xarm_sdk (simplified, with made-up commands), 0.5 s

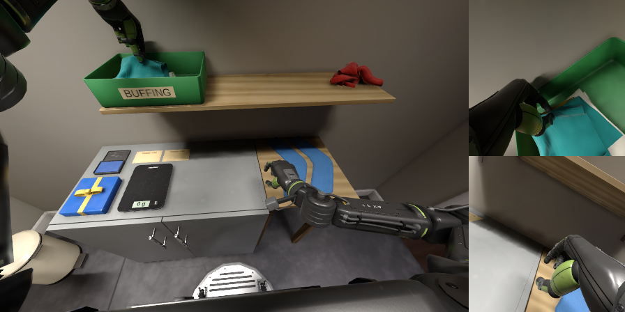R 416 -152 910, 45 22 -86, 89 0 46, 17, tips 15 24 124, 15 69 125, 6 43 74, -10 40 66, -21 39 60. L 671 235 1222, -9 0 -100, -100 -1 9, 0, tips 15 -40 122, 17 -55 123, 7 -45 63, -10 -43 56, -22 -42 51. Base. Camera 102 -7 1380, 66 -5 -75, -8 -100 0
right.set_servo_cartesian([415.9, -152.3, 910.2, 151.7, -11.4, 96.2])
right.set_gripper_position(149)
right.move_thumb(14.8, 24.1, 124.2)
right.move_index(15.3, 68.7, 125.4)
right.move_middle(6.5, 43.2, 74.3)
right.move_ring(-9.8, 40.0, 66.1)
right.move_little(-21.0, 38.9, 59.7)
left.set_servo_cartesian([670.8, 235.3, 1222.4, 175.0, 0.2, -89.3])
left.set_gripper_position(0)
left.move_thumb(15.2, -39.6, 122.3)
left.move_index(16.8, -55.2, 123.4)
left.move_middle(6.6, -45.0, 62.7)
left.move_ring(-10.3, -42.7, 56.3)
left.move_little(-22.2, -42.1, 51.0)
base.move(0.0, 0.0, 0.0)

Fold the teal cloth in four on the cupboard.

right.move_thumb(14.9, 24.1, 124.2)
right.move_index(15.2, 68.9, 125.3)
right.move_middle(6.4, 42.7, 73.6)
right.move_ring(-9.9, 39.9, 65.5)
right.move_little(-20.7, 38.8, 59.8)
left.set_servo_cartesian([672.2, 235.8, 1221.2, 175.0, 0.7, -89.3])
left.move_thumb(16.5, -44.9, 120.5)
left.move_index(17.4, -50.6, 121.7)
left.move_middle(6.5, -44.6, 62.7)
left.move_ring(-10.7, -43.0, 56.5)
left.move_little(-21.6, -41.3, 51.8)
base.move(0.0, 0.1, 0.0)
